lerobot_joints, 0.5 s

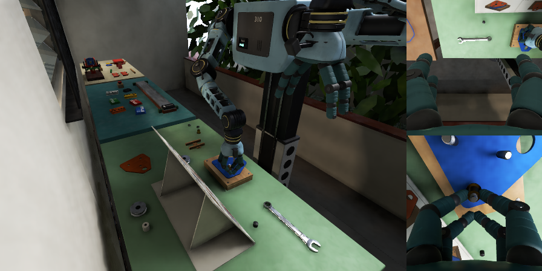R joints 45 -14 -100 63 -131 74 107, 291 146 64, 0 0 -100, -94 34 0, 11, tips 19 -14 131, 19 13 131, -19 6 130, -19 -6 130. L joints 89 106 -68 127 -77 106 -67, 302 421 451, 0 0 -100, 0 -100 0, 112, tips 19 66 131, 19 -66 131, -19 -66 131, -19 66 131. Torso joints 933. Base. Camera 705 696 620, -40 -76 -50, -88 48 -2
{"right_j1.pos": 45.5, "right_j2.pos": -13.9, "right_j3.pos": -100.4, "right_j4.pos": 62.9, "right_j5.pos": -130.7, "right_j6.pos": 73.5, "right_j7.pos": 106.8, "right_grip.pos": 10, "right_thumb_x.pos": 18.8, "right_thumb_y.pos": -14.0, "right_thumb_z.pos": 130.6, "right_index_x.pos": 18.6, "right_index_y.pos": 12.9, "right_index_z.pos": 131.0, "right_middle_x.pos": -18.6, "right_middle_y.pos": 5.6, "right_middle_z.pos": 130.3, "right_ring_x.pos": -18.6, "right_ring_y.pos": -5.9, "right_ring_z.pos": 130.2, "left_j1.pos": 88.8, "left_j2.pos": 105.5, "left_j3.pos": -68.5, "left_j4.pos": 127.0, "left_j5.pos": -77.3, "left_j6.pos": 105.9, "left_j7.pos": -66.7, "left_grip.pos": 100, "left_thumb_x.pos": 18.6, "left_thumb_y.pos": 66.1, "left_thumb_z.pos": 131.0, "left_index_x.pos": 18.6, "left_index_y.pos": -66.1, "left_index_z.pos": 131.0, "left_middle_x.pos": -18.6, "left_middle_y.pos": -66.1, "left_middle_z.pos": 131.0, "left_ring_x.pos": -18.6, "left_ring_y.pos": 66.1, "left_ring_z.pos": 131.0, "t1.pos": 933.5, "forward.pos": 0.0, "left.pos": 0.0, "turn_left.pos": 0.0}

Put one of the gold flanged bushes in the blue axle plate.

{"right_j1.pos": 45.2, "right_j2.pos": -15.0, "right_j3.pos": -101.9, "right_j4.pos": 60.2, "right_j5.pos": -129.9, "right_j6.pos": 71.5, "right_j7.pos": 106.4, "right_grip.pos": 0, "right_thumb_x.pos": 18.8, "right_thumb_y.pos": -6.1, "right_thumb_z.pos": 127.9, "right_index_x.pos": 18.6, "right_index_y.pos": 0.2, "right_index_z.pos": 126.0, "right_middle_x.pos": -18.6, "right_middle_y.pos": -5.4, "right_middle_z.pos": 124.9, "right_ring_x.pos": -18.6, "right_ring_y.pos": 5.1, "right_ring_z.pos": 124.9, "left_j1.pos": 88.8, "left_j2.pos": 105.6, "left_j3.pos": -68.5, "left_j4.pos": 127.1, "left_j5.pos": -77.3, "left_j6.pos": 105.9, "left_j7.pos": -66.7, "left_grip.pos": 100, "left_thumb_x.pos": 18.6, "left_thumb_y.pos": 66.1, "left_thumb_z.pos": 131.0, "left_index_x.pos": 18.6, "left_index_y.pos": -66.1, "left_index_z.pos": 131.0, "left_middle_x.pos": -18.6, "left_middle_y.pos": -66.1, "left_middle_z.pos": 131.0, "left_ring_x.pos": -18.6, "left_ring_y.pos": 66.1, "left_ring_z.pos": 131.0, "t1.pos": 933.8, "forward.pos": 0.0, "left.pos": 0.0, "turn_left.pos": 0.0}
